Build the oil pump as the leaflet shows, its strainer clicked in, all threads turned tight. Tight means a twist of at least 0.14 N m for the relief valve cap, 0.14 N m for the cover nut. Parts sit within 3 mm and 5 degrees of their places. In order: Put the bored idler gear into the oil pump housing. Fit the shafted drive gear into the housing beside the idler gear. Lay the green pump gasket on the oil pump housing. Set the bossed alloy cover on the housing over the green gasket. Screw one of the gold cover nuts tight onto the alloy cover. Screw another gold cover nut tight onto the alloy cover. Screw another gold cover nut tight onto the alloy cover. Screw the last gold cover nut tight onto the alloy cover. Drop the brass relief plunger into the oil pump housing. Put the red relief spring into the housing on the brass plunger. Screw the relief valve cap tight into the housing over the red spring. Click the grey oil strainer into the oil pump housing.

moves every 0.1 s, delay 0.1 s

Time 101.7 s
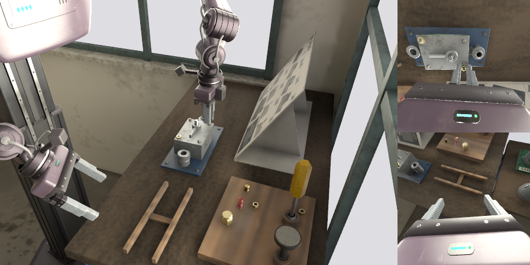C537 R447634370568573506509500400098e351548316 L508643454500600500541500591012e499541520

hold
hold
hold
hold
L499499501500524500490
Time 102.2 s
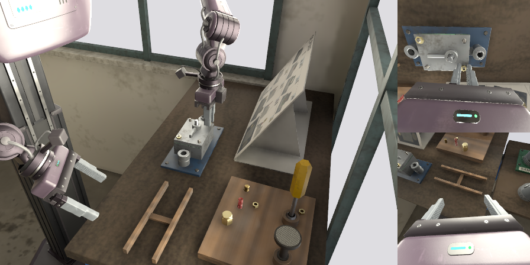C537 R447634370568573506509500400098e351548316 L508644454500600500540500591012e499542520

L499499501500549500500
L498499501500556500500
L498499500500556500500
L498499500500556500500
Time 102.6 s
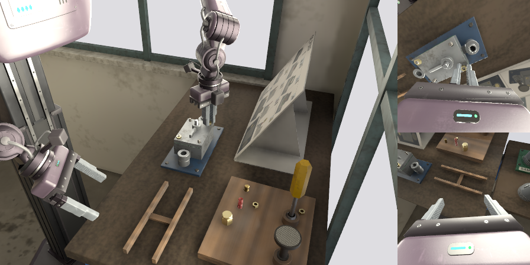C537 R447634370568573506509500400098e351548316 L508644454500600500584500554012e499541520

L498499500500557500500
L498499500500557500500
L497499501500556500500
L497499501500556501500
